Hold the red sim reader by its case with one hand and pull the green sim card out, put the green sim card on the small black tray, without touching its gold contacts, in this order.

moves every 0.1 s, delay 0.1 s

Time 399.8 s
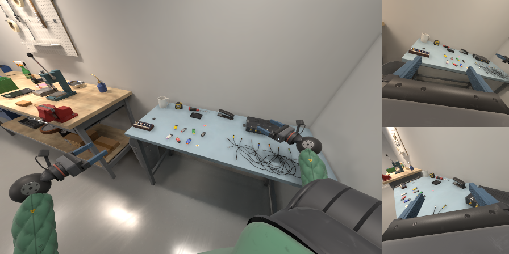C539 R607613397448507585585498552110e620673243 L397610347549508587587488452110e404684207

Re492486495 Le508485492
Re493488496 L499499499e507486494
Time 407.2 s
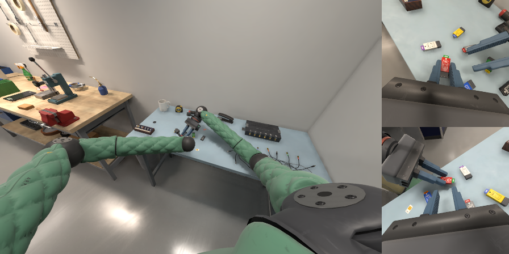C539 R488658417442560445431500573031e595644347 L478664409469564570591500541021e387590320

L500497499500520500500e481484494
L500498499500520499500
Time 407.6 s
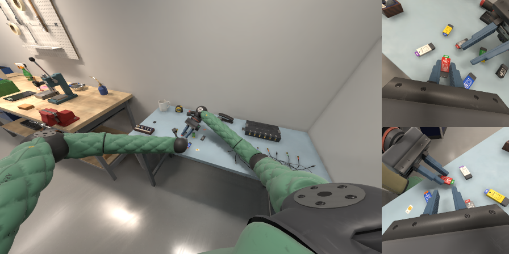C539 R488658417442560445431500573031e596644347 L478663409490564576599500513021e379581318

L501498499500520500500
L500499499500520500500e483496490
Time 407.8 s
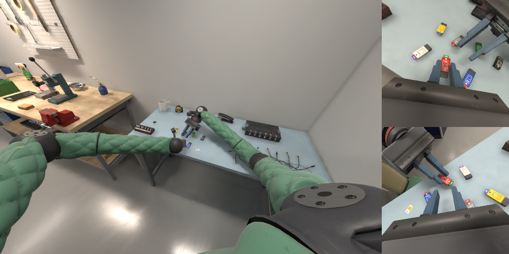C539 R488658417442560445431500573031e596644347 L479663409500564577600501499021e375579316

L501498498500520500500
L500498498500520500500
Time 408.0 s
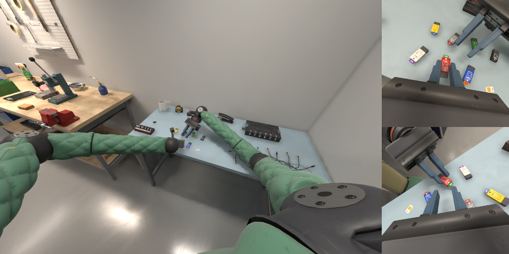C539 R488658417442560445431500573031e596644347 L479663409512564576599501484021e371577314

L501498498500520499500
L500499498500520499500e492490496
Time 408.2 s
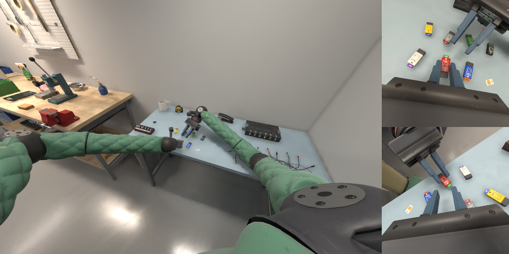C539 R488658417442560445431500573031e596644347 L479663409522564573595501470021e368575312

L500498498500520500500e493494496
L500498499500520500500e495496497
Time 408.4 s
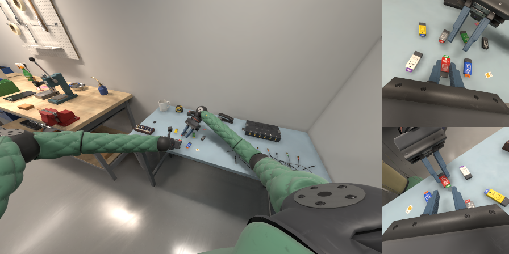C539 R488658417442560445431500573031e596644347 L479663408533564569590500456021e365573310

L500499498500520500500e498490500
L501498498500519500500e506481507
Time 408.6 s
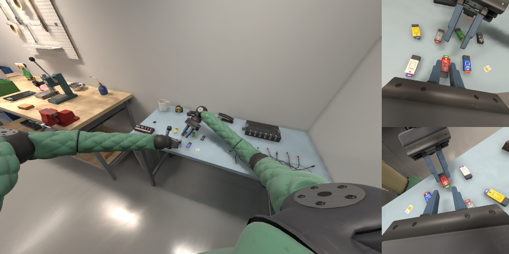C539 R488658417442560445431500573031e596644347 L479663409543564564583500444021e363572309

L500499498500515500500
L500498498500511500500
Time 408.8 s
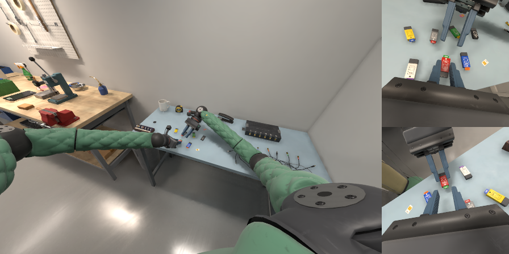C539 R488658417442560445431500573031e596644347 L480663409551564558575501434021e363568309

L500498498500507500500
hold
